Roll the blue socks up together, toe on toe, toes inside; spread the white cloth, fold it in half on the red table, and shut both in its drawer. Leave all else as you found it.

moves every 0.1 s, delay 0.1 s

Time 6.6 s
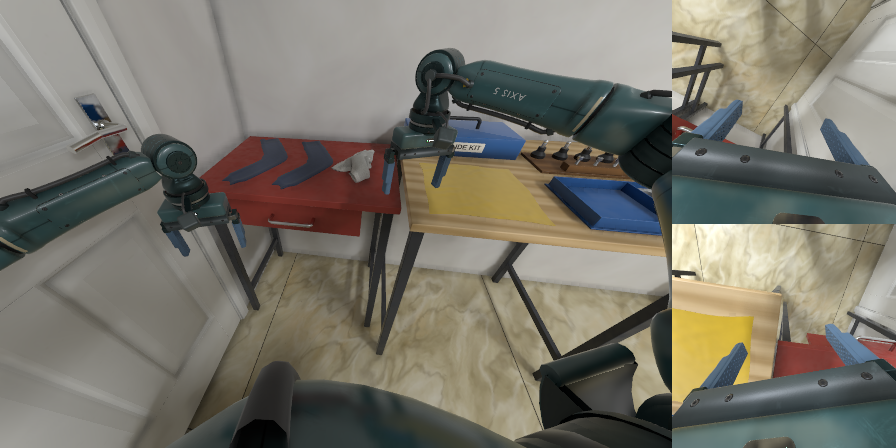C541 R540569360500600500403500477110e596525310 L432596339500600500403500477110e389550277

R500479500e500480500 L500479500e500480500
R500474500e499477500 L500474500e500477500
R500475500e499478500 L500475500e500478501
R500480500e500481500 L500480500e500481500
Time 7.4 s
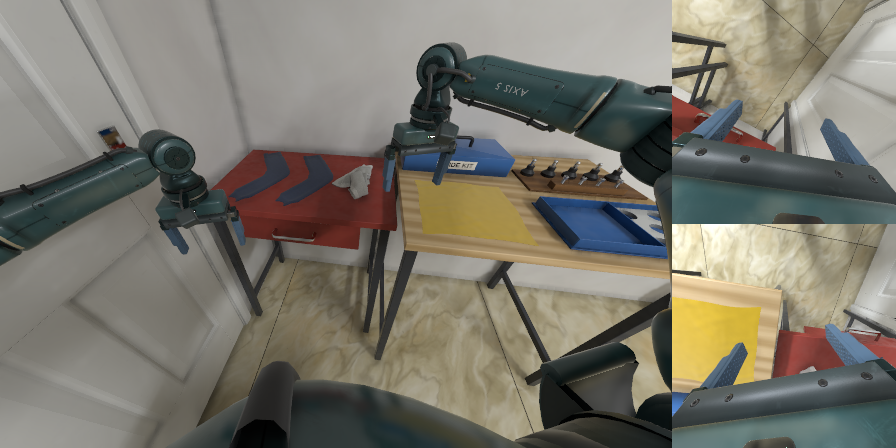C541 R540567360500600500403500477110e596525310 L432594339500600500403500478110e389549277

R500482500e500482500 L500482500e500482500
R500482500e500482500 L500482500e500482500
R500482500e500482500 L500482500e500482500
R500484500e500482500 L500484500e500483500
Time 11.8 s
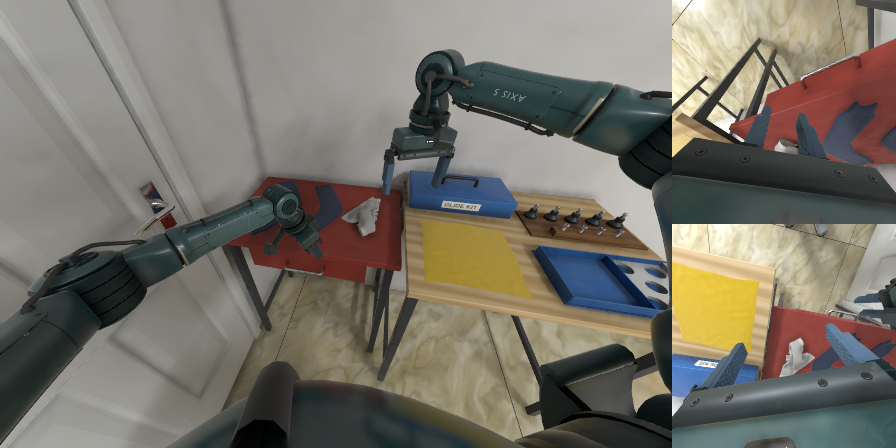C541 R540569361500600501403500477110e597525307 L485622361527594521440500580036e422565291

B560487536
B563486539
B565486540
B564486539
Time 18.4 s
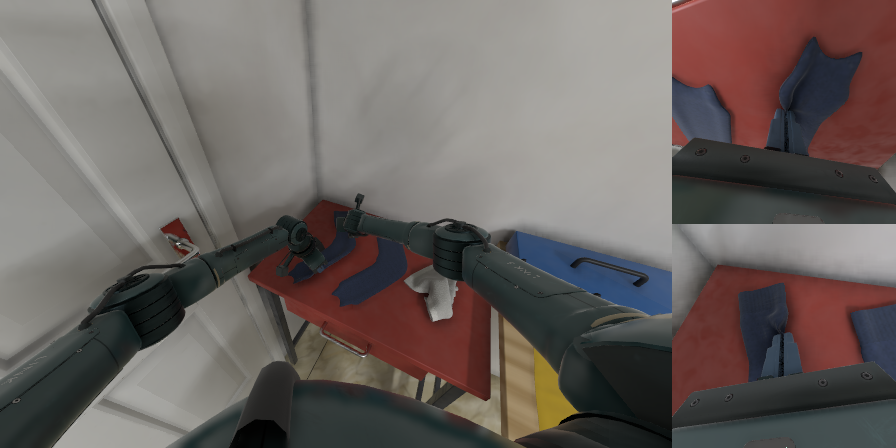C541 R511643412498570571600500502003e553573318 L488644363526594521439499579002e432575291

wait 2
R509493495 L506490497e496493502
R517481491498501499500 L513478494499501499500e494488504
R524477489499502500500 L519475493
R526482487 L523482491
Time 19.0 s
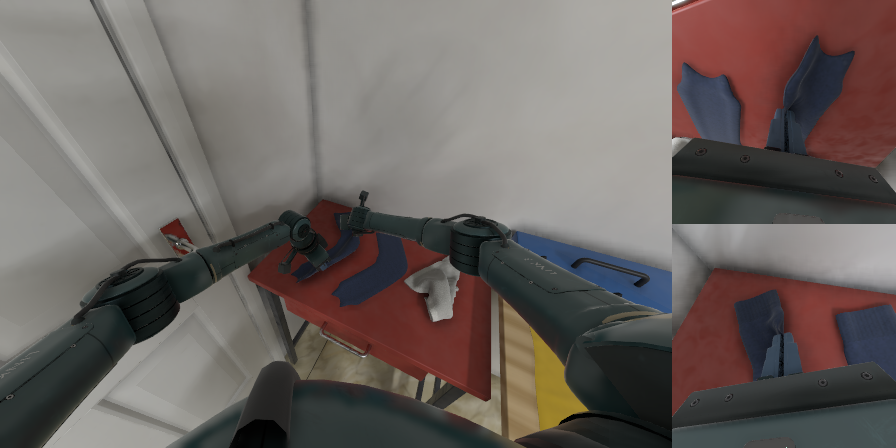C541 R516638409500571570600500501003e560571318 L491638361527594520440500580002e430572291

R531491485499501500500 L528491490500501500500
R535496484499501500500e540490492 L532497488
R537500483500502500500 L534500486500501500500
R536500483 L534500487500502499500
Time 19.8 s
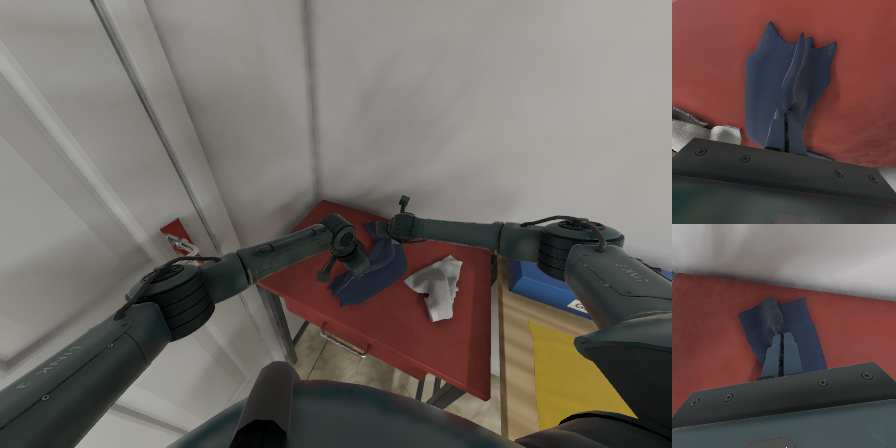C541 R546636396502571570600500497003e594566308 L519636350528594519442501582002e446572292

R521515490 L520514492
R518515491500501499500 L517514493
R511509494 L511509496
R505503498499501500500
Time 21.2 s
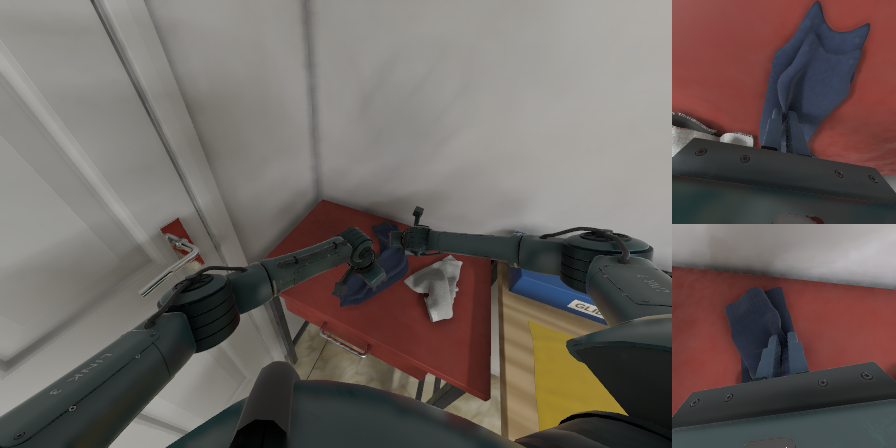C541 R553641392503571570600499496017e598567305 L526642347528594519443500582012e453575291

hold
hold
R500498499 L499497500
R500488496 L494483500e487491506
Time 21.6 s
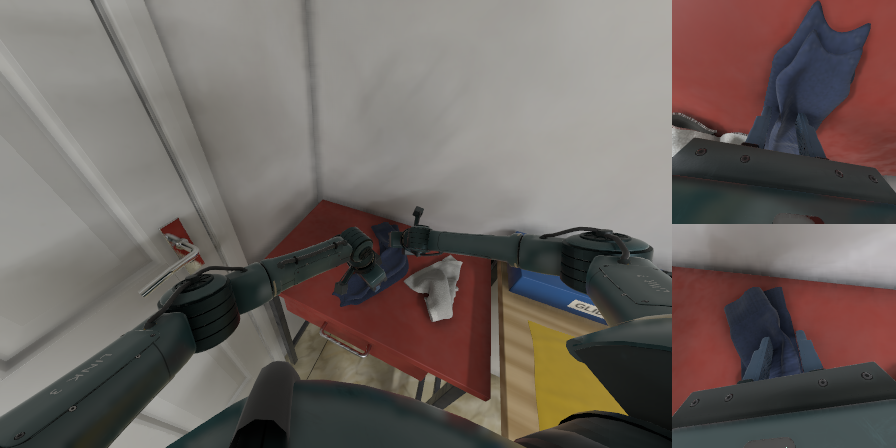C541 R553641392503571570600499496034e598567305 L526642347529594519443501582034e453575291

R499478493 L488467501
R495476489498499500503e510484498 L483460501499499501500
R491480486496497499500 L480460501498496501500
R484488481493494497500 L474461502497492502500
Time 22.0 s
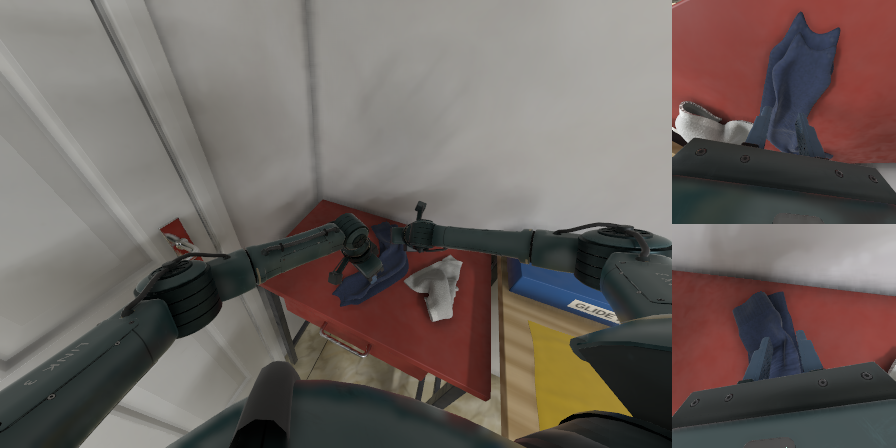C541 R552634389503572569600499497034e602563304 L521630348528594519442500582034e445569294

R476497475489491496500 L469463502496490503500
R471501471487490496500 L466463503495488503500
R469503469486490495500 L464462503494486503500
R469503469486489495500 L464463503494486504500e480476503
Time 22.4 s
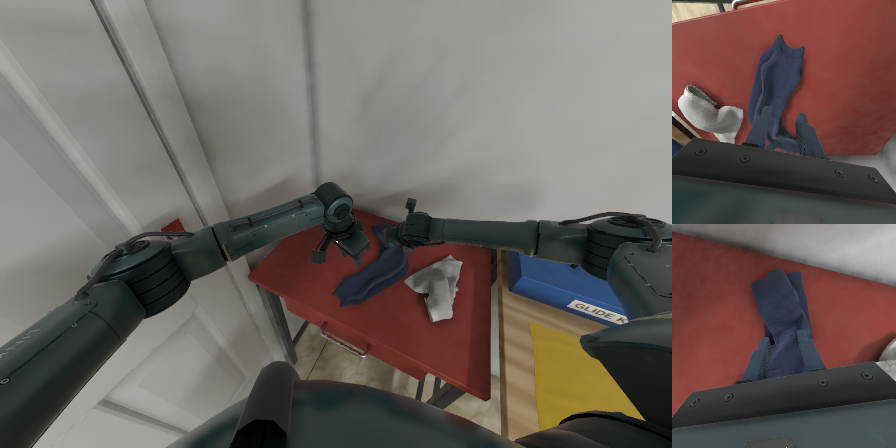C541 R543631379499581559599495509037e602560305 L509614349522596518431502573034e435562296

R470504469486489495500 L464463503494486504500
R470503469486489495500e483496513 L465463503494486504500
R470503469485489495500e480496514 L465463502494487504500
R470502469485489496500e480497513 L464463502494487504500
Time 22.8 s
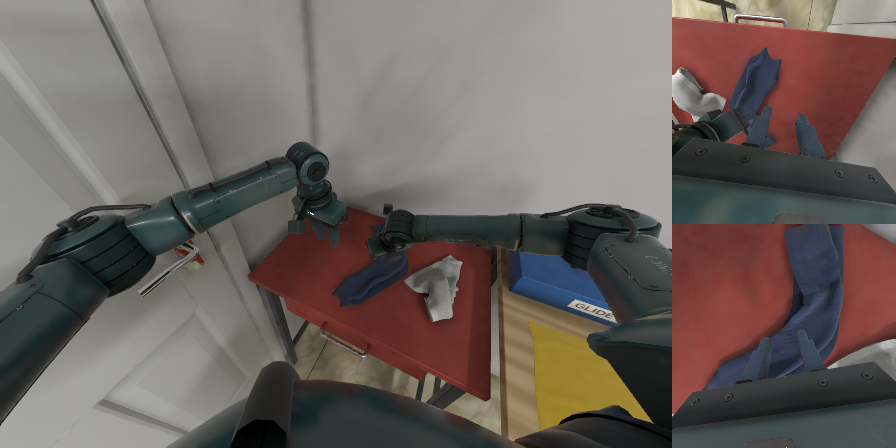C541 R530632365498591541596490526037e596558310 L493598350513598513417504556034e427552297

R471503469486489496500 L464463503494486504500
R471502469486489495500 L465462503494486504500
R471502469486490495500 L465463502495486504500
R473501472487491496500 L467466501495487504500
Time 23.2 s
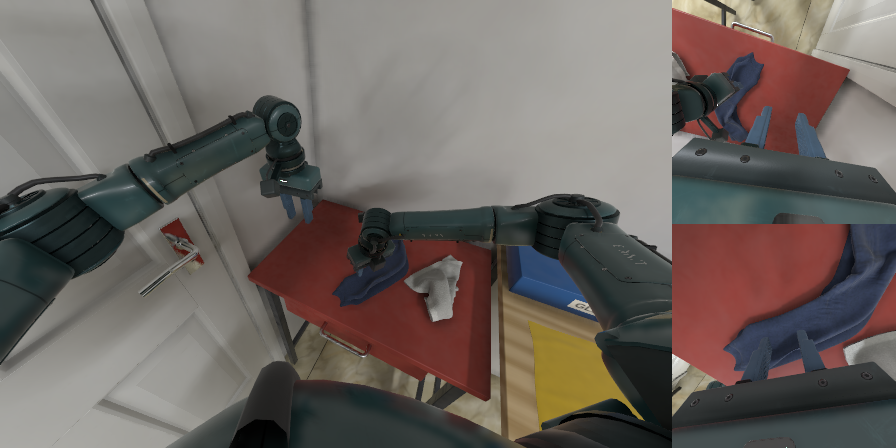C541 R518633352500598520589491544037e586558315 L478581351506600506407503538034e422543296

R477501475489491496500 L471470502495489504500e496476497
R484501483492494497500 L481479501497493502500e496477498
R491501491496497499500 L490489501498496501500e498485498
R496500496498499500500 L496496500
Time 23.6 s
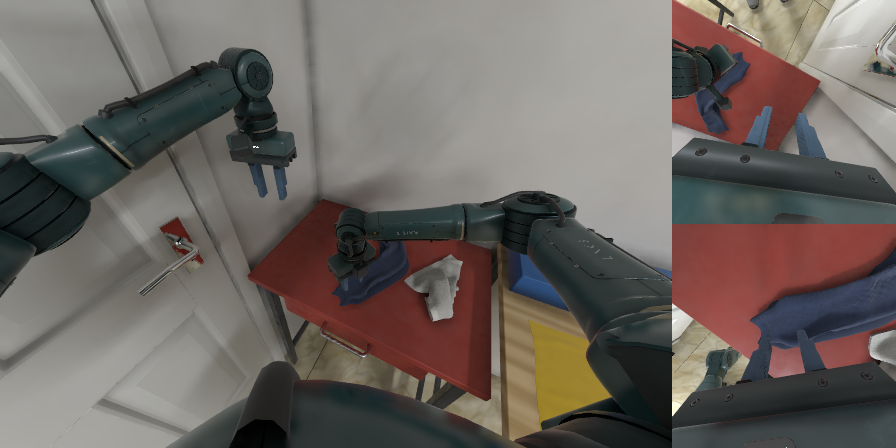C541 R508633341504600505583494556037e577559319 L466569352501600501403501523034e419533295

L499499500
R500500501500500500500
hold
R500502500
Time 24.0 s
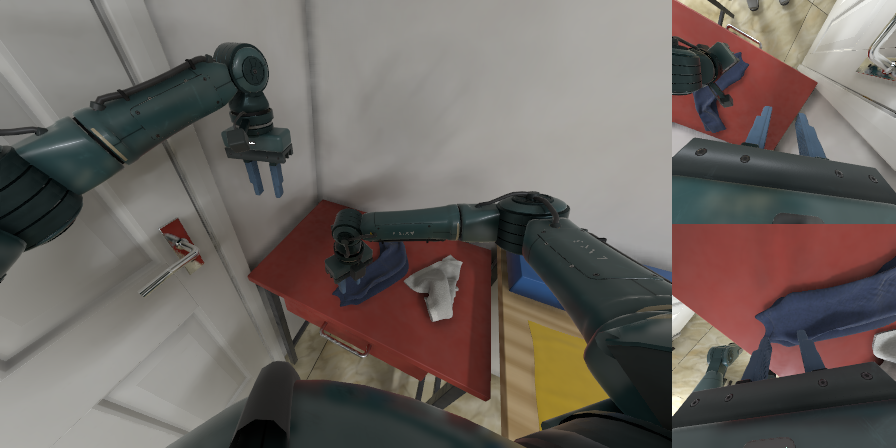C541 R507634340504600503582495557037e576560319 L465567352500600499402500521034e419531295

R500510501
R499519503
R498522503
R498520503
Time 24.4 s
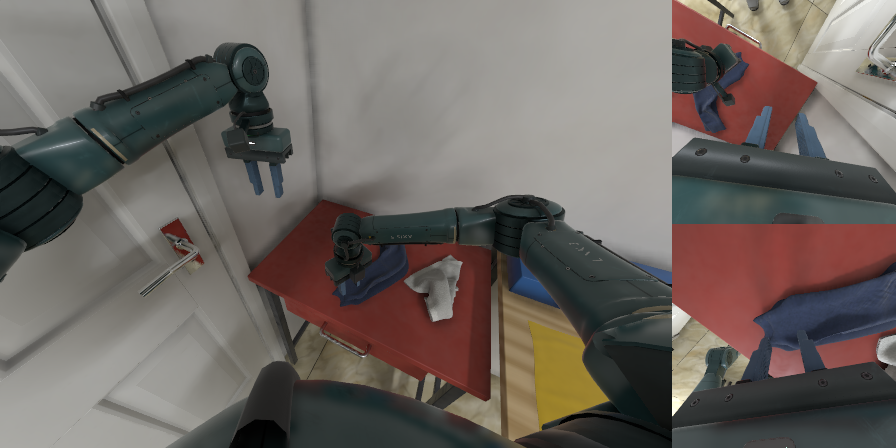C541 R507638341504600503582495557037e574562319 L465567352500600500402500521034e419532295

R498516501
R499510501
R500505500500500500497
R501504500500500500496
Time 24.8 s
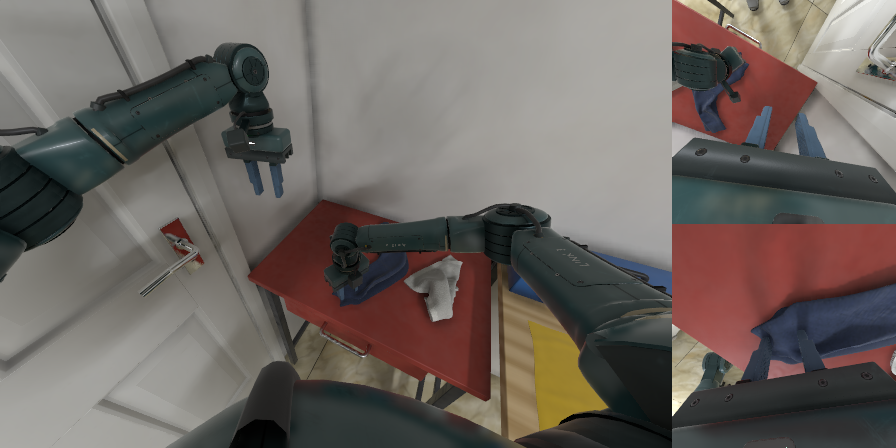C541 R506644342504600503582495557037e572565319 L465567352500600500402500521034e419532295

L500501501
R501503500500500500503
hold
hold
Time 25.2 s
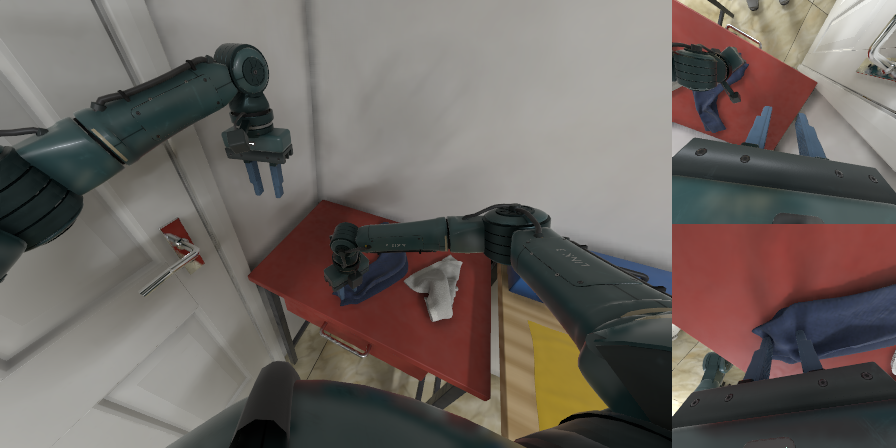C541 R506644342504600503582495557034e572565319 L465568352500600500402500521034e419532295

hold
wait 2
R501503500500500500490
R501503500500500500490
R501503500500500500490
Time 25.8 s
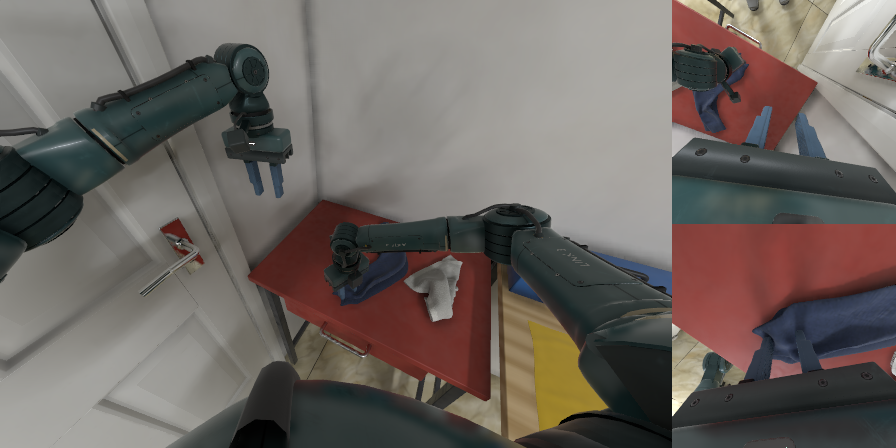C541 R506644342504600503582495557027e572565319 L465568352500600500402500521034e419532295

R501503499500500500490
R501503499500500500490
R500503499500500500492
R500503499500500500492
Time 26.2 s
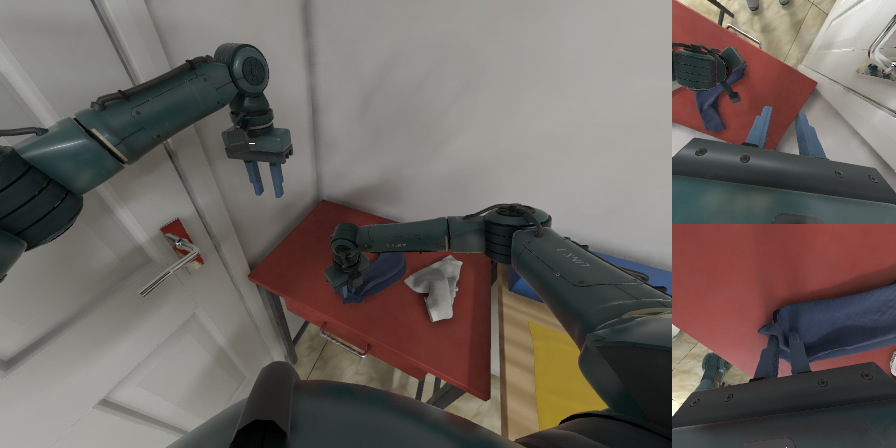C541 R506644342504600503582495557009e572565318 L465568352500600500402500521034e419532295

hold
hold
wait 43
R489498491497500503500
R477493483494500507500
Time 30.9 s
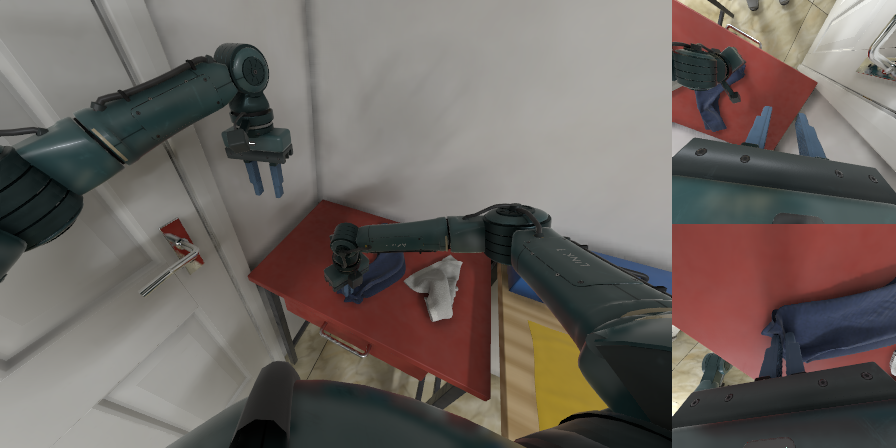C541 R506644342504600504582495557007e572565318 L465568352500600500402500521034e419532295

R471490479493500509500
R473489481493500509500
R484490489492500511500
R496491498491500513500
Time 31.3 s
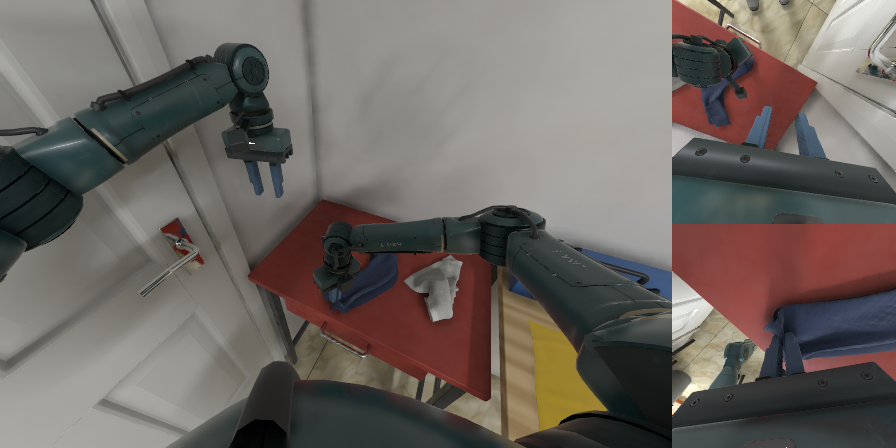C541 R495640333491599493581511557006e571566318 L465567352500600500402500521034e419532295

R510491507490500515500
R518492512489500516500
R522496515489500516500
R522501515489500516500
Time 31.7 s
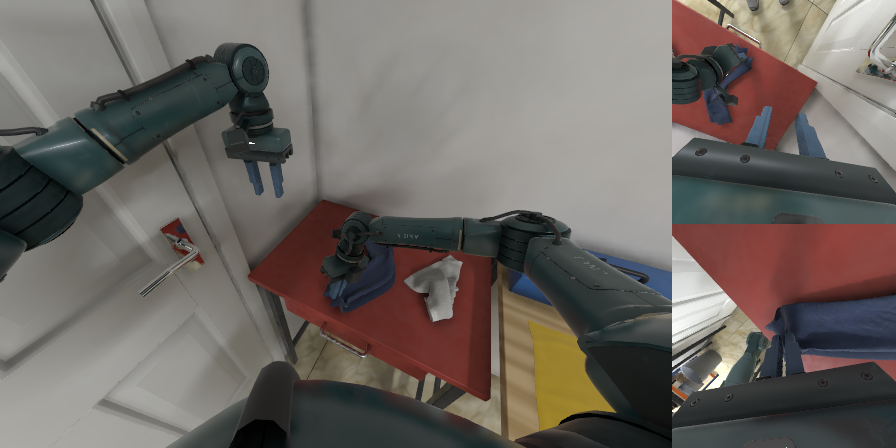C541 R498636336473594480577534554006e580567315 L465567352500600500402500521034e419532295

R522505514489500516500
R520508513489500516500
R518512512490500514500
R514513509492500512524
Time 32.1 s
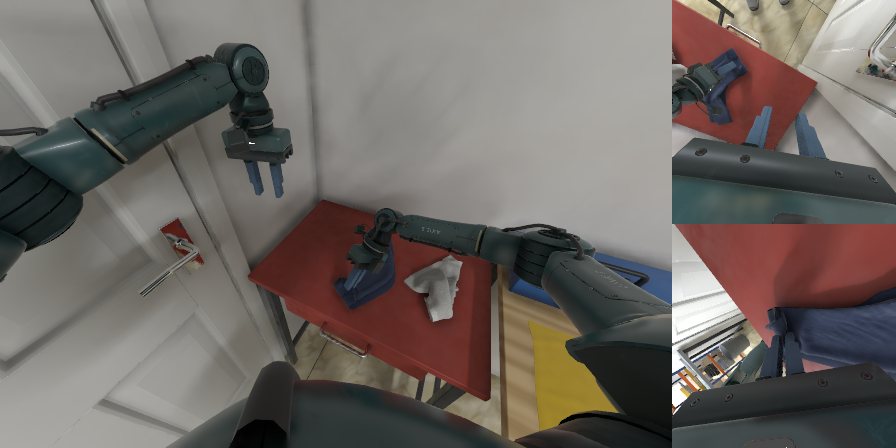C541 R507638342452580466566559545006e586572310 L465568352500600500402500521034e419532295

R508508505496500507500
hold
hold
hold
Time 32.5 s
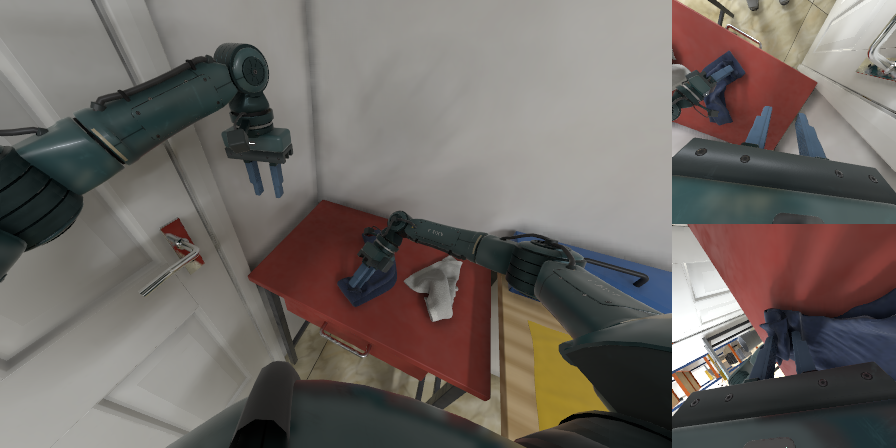C541 R511640345442571460558571540027e584576310 L465567352500600500402500521034e419532295

hold
R503505500501500497500
R508495504505500491500
R512484506510500484508
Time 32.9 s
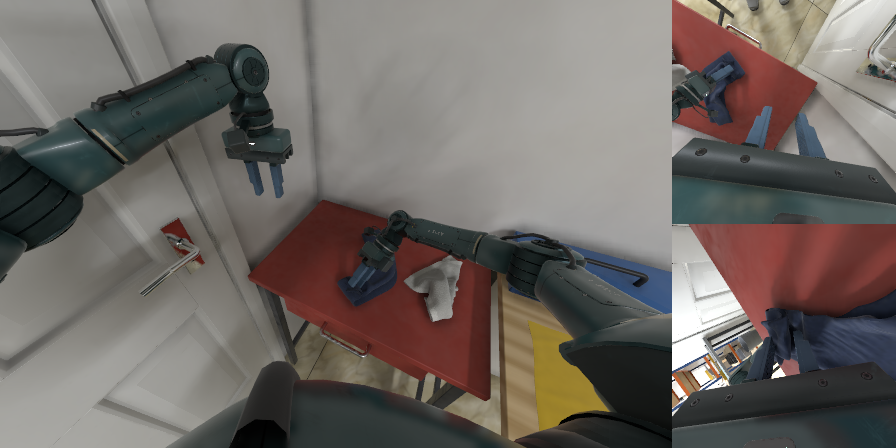C541 R511640345442571460559570541028e585576309 L465568352500600500402500521034e419532295

R505480502514500480500
R495485494516500477500
R487493487517499474500
R482497483518499472500
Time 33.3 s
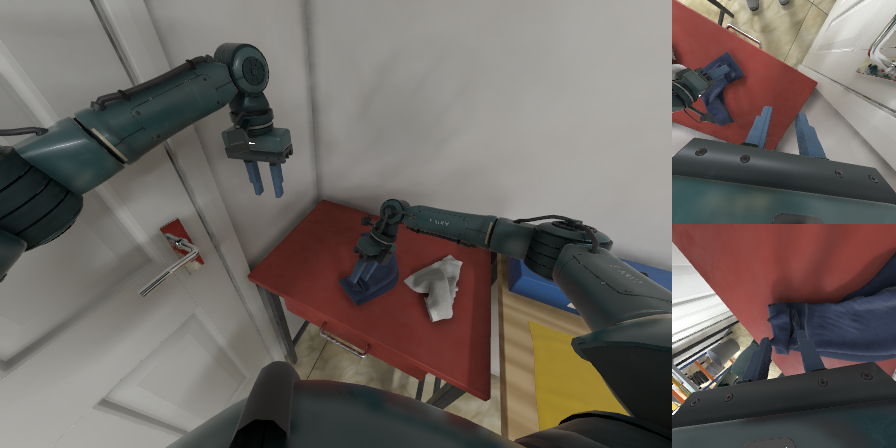C541 R513634345465590475574543551036e589566312 L465567352500600500402500521034e419532295

R481498482518500474500
R484497485516501478500
R490498491511501485500
R494499495506500491500e481494507
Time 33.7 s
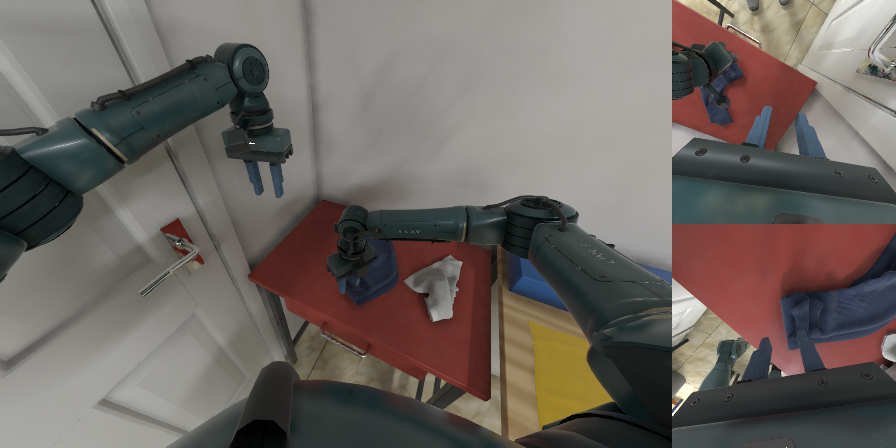C541 R506632338501600500582499557036e577561319 L465568352500600500402500521034e419532295

R498500498503500496500
hold
hold
R495509501500501499500
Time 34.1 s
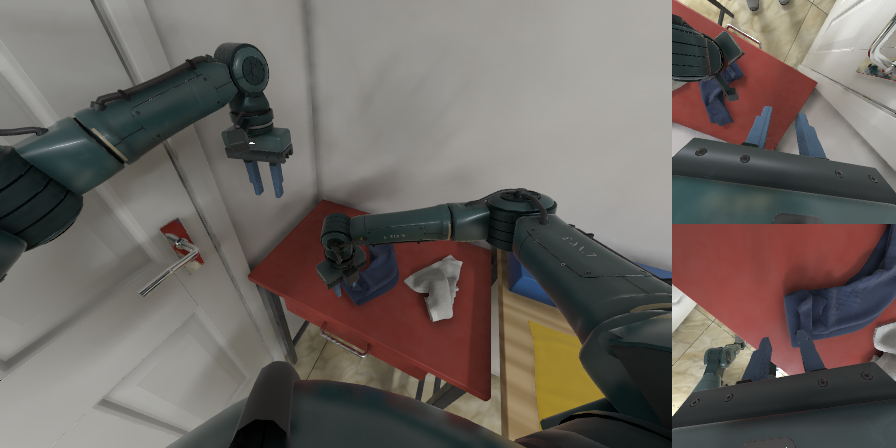C541 R504632337509599506582489557036e572559320 L465567352500600500402500521034e419532295

R490517502501502497500
R491518503501502497500
R497514505501501498500
R505510507
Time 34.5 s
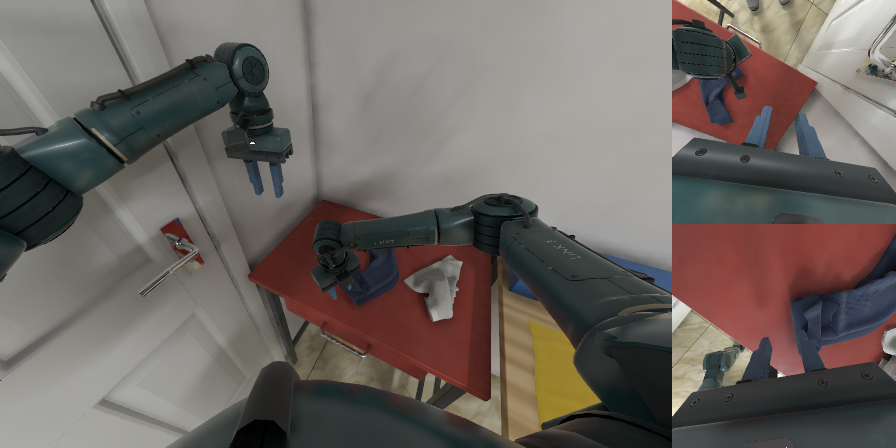C541 R501637337512599507583486555036e566562321 L465567352500600500402500521034e419532295

R511506508501500500500
R514504508
R514504507
R510505505
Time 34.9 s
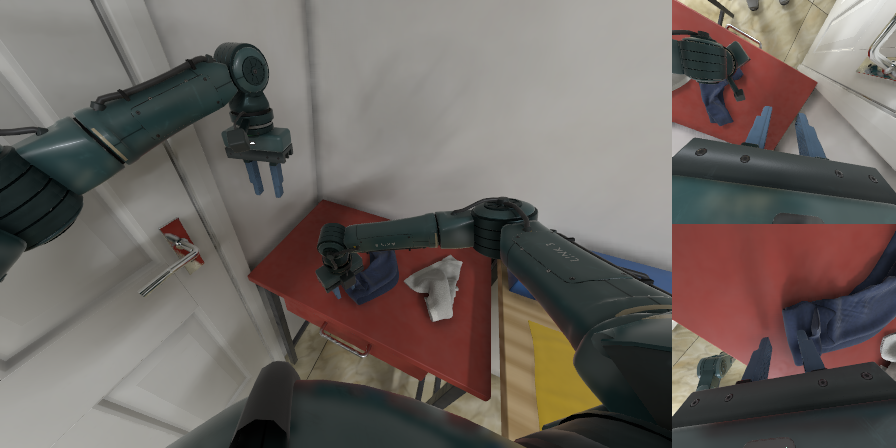C541 R505640341513599508583485554036e568563320 L465567352500600500402500521034e419532295

R506506503
R502507501
R501508499
hold
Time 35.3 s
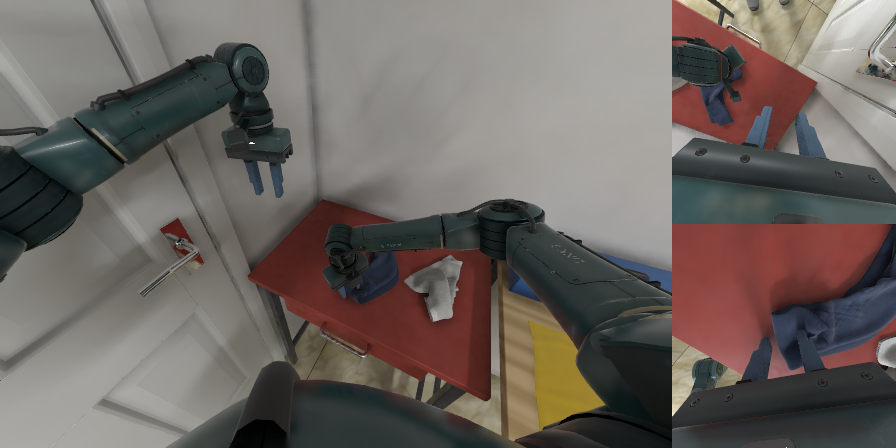C541 R508643342513599508583485554036e570563319 L465567352500600500402500521034e419532295

hold
R500503500
R500503500499500500464
hold
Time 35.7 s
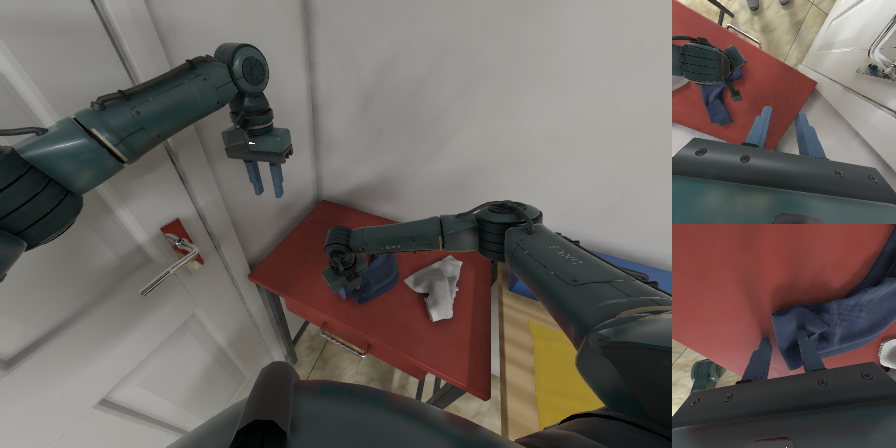C541 R508644342513599508583484554036e570564319 L465567352500600500402500521034e419532295

hold
hold
hold
hold
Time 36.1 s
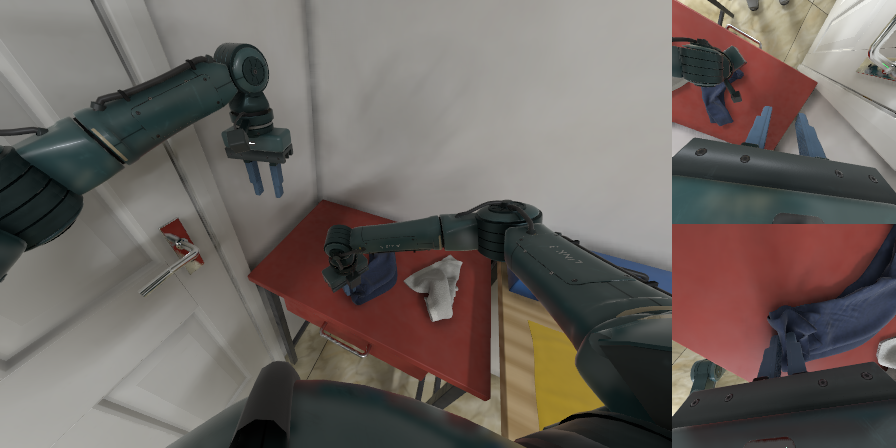C541 R508643343514599508583484554006e569564320 L465567352500600500402500521034e419532295

hold
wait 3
R486496489499501502500
R473489480497501505500
R468486478497501505500
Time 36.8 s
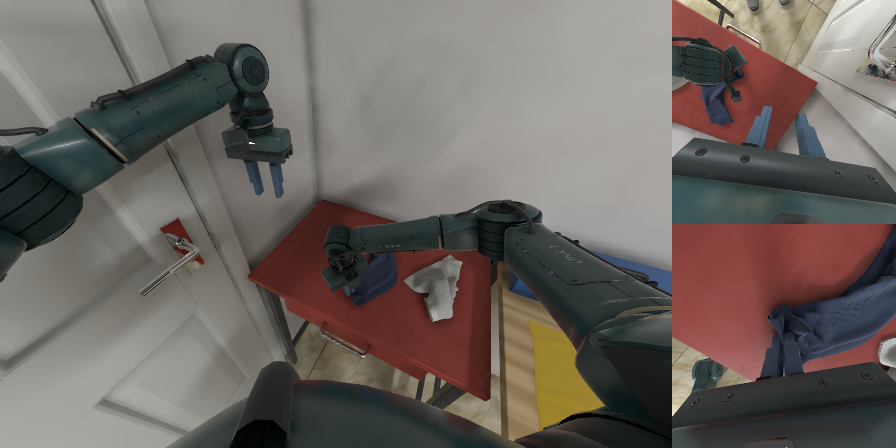C541 R506642341513599508583485554004e569564320 L465567352500600500402500521034e419532295

R472486482497501504500
R480490488498501503500
R489495493499500502500
hold
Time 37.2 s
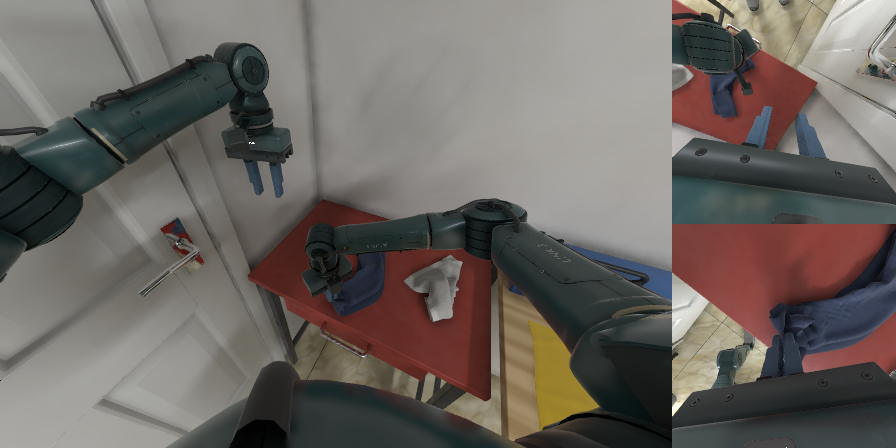C541 R494637333507600504584492553004e564564320 L465567352500600500402500521034e419532295

R499499499500500501500
hold
hold
hold
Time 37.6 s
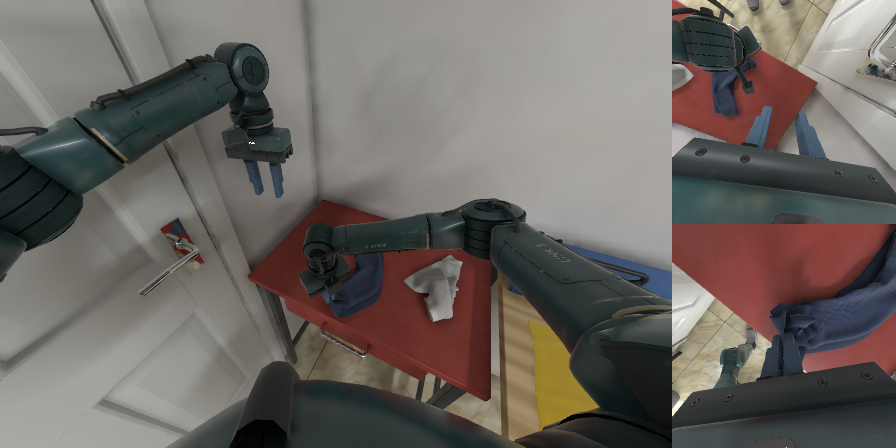C541 R493637332505600503584494553004e563564320 L465567352500600500402500521034e419531295

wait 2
R512495505495502508500
R525491509490503516500
R531491511487504522500
R530496510486504524500
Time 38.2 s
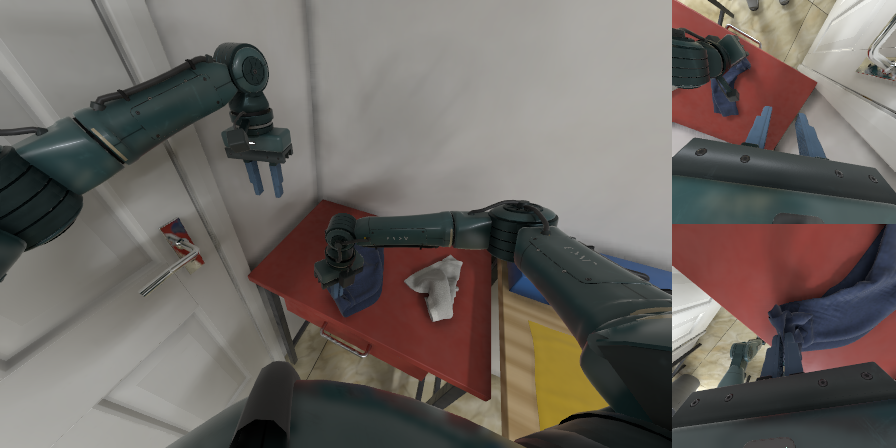C541 R500634335490599494585511551004e573563318 L465567352500600500402500521034e419532295

R528503510485503526500
R527509510485503527500
R525513509487503526500
R520514507490503522526
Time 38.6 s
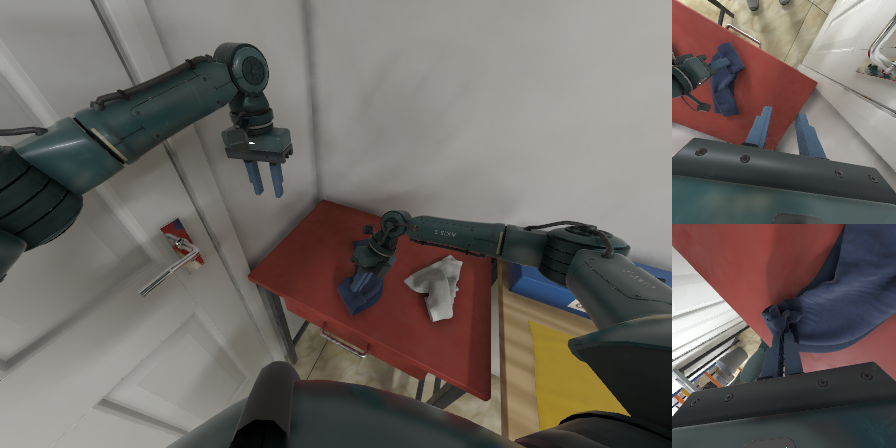C541 R512636339454585475575553539004e593568308 L465567352500600500402500521034e419532295

R511510504494501513500
hold
hold
hold
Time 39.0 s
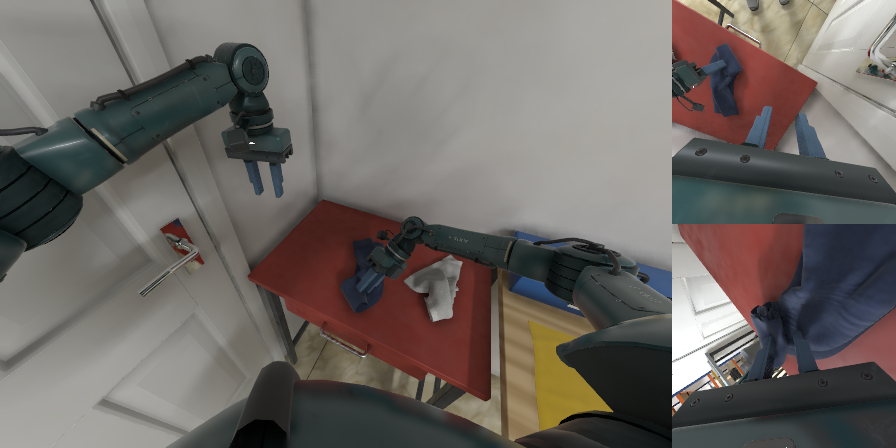C541 R516639341440574470566567533030e596573304 L465567352500600500402500521034e419532295

R500500500
R501498500500500499500
R506489503503500494500
R510480505506500487512
R508478504509500483500
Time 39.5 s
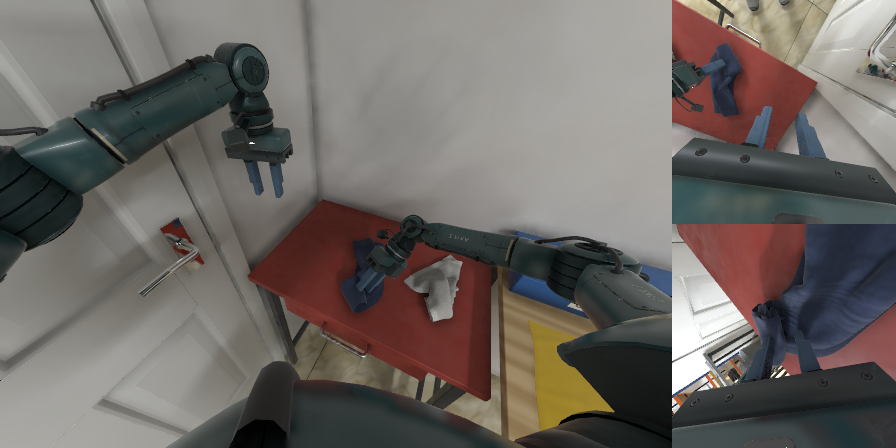C541 R517637341443577471569564535030e597571304 L465567352500600500402500521034e419532295

R501483501510500480500
R490491495511499477500
R480497491513498475500
R477500489514497473500
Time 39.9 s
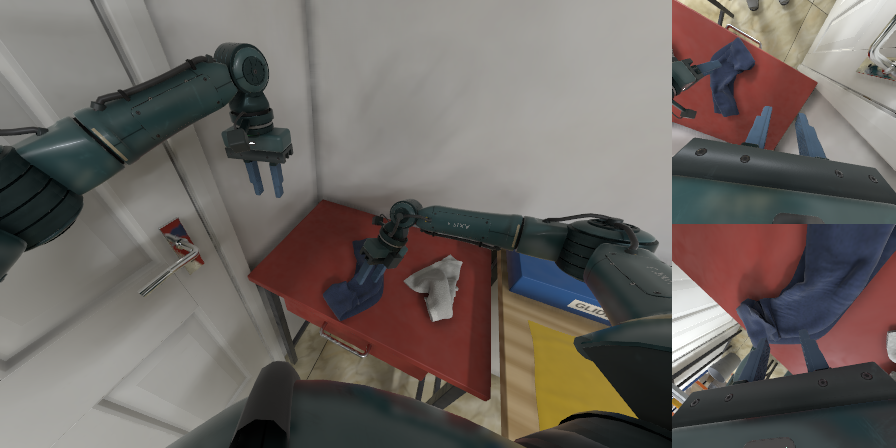C541 R517630342468593483583536543042e596563308 L465567352500600500402500521034e419532295

R477499490514498473500e452490526
R479498491514499475500
R481497492512499479500
R487498494508499485500
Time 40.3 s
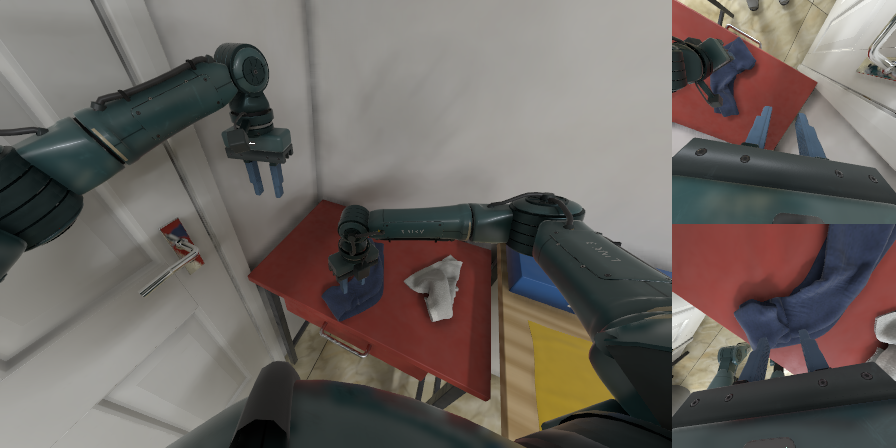C541 R508630337506600504587493548042e577559319 L465568352500600500402500521034e419532295

R493499497504499492500
R498500498502500497500
hold
hold
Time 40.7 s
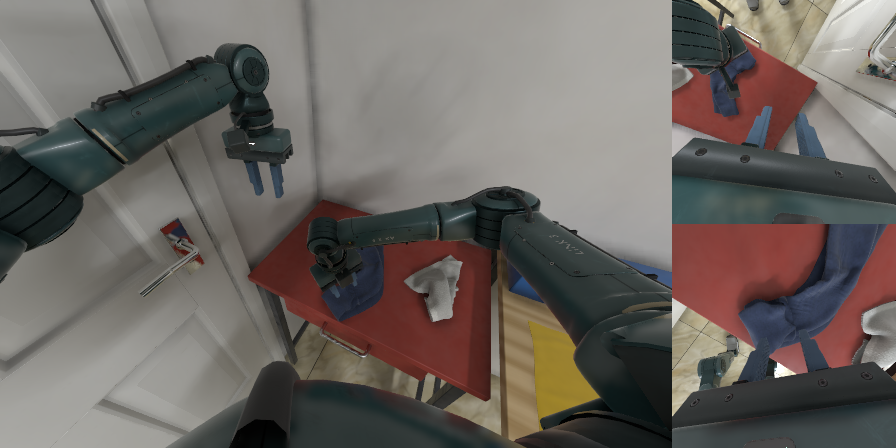C541 R504629335521597512584476548042e566559321 L465568352500600500402500521034e419532295

hold
R491509496498496502500
R483517493496493505500
R483521493496493505500
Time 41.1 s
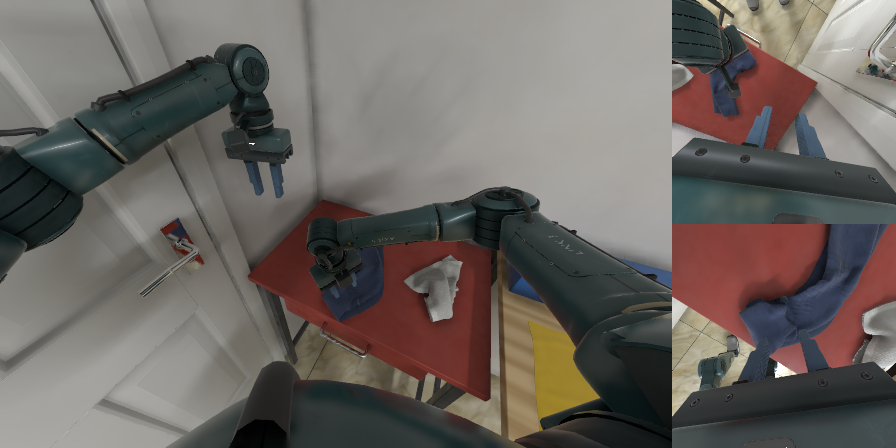C541 R503631334520597512584477550042e565559321 L465568352500600500402500521034e419532295

R487521495497495504500
R493522497
R499520500
R501515500
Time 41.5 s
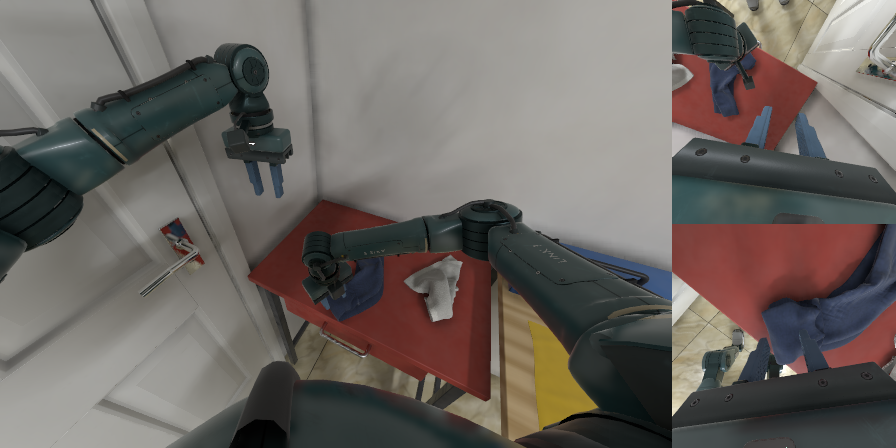C541 R497640332514599508581484557042e562565320 L465568352500600500402500521034e419532295

R500509500
R500504500
hold
hold
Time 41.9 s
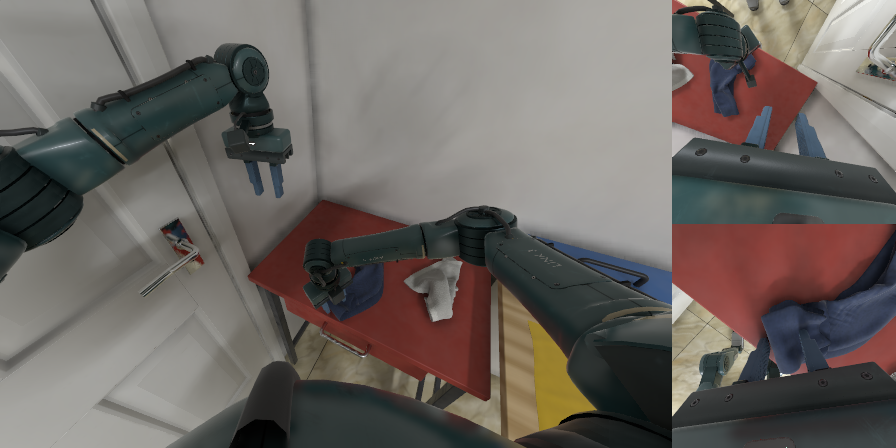C541 R497644332513599509581484557042e562567320 L465568352500600500402500521034e419532295

R500502500500500500460
R500502500500500500460
R500502500500500500460
R500502499
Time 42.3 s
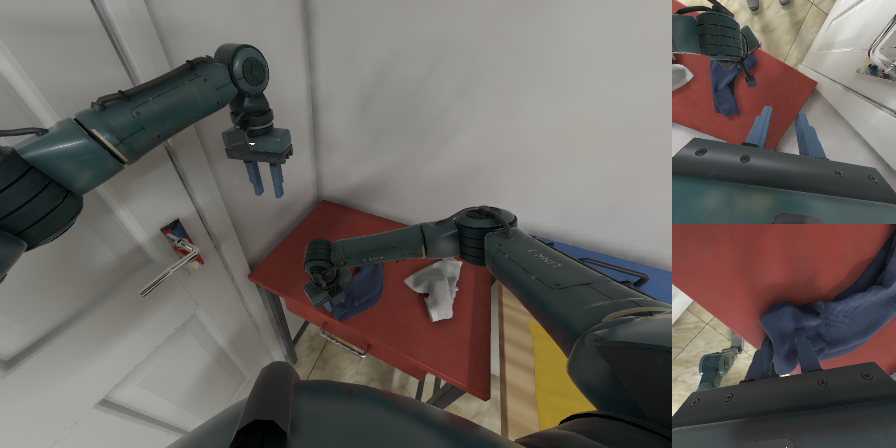C541 R497644332514599509581484557026e562567320 L465568352500600500402500521034e419532295

hold
hold
hold
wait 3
R502487499496500505500
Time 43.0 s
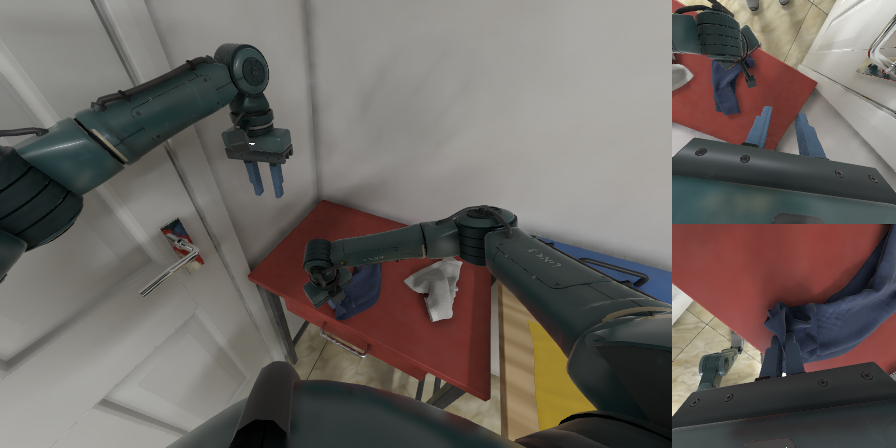C541 R497643333513599509581484557006e562566320 L465568352500600500402500521034e419532295

R504473500493500510500
R511471506490500513500
R518479509489500515500
R523487512488500517500
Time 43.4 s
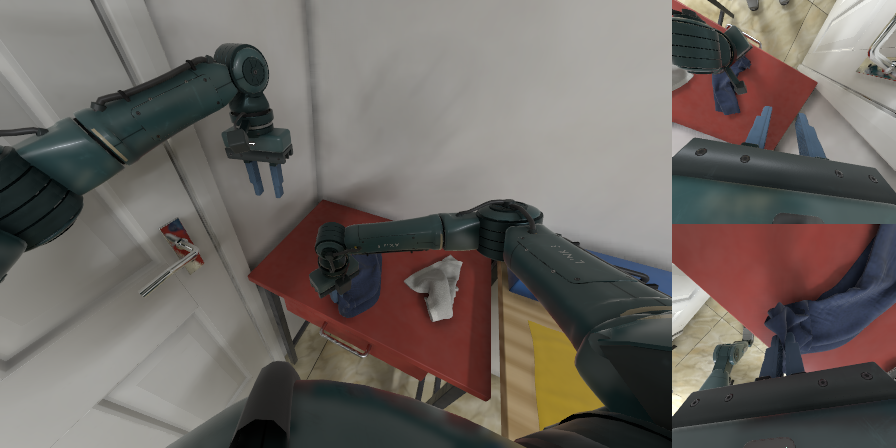C541 R499635333502600501582498558006e571563319 L465568352500600500402500521034e419532295

R524493512486500519500
R523500512484500522500
R522507511483500524500
R521511511483500525500
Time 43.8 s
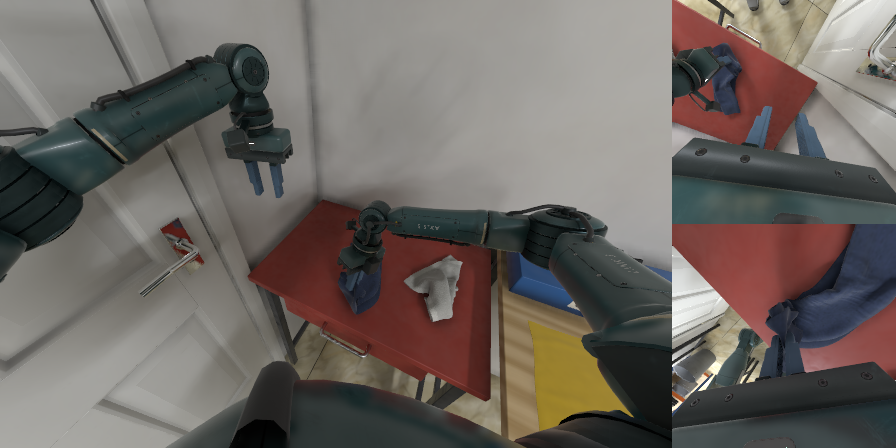C541 R509632338474595480577532555006e588564313 L465568352500600500402500521034e419532295

R520512511483500524500
R516513508486500520500
R511514506490500515500
R507510503495499509500
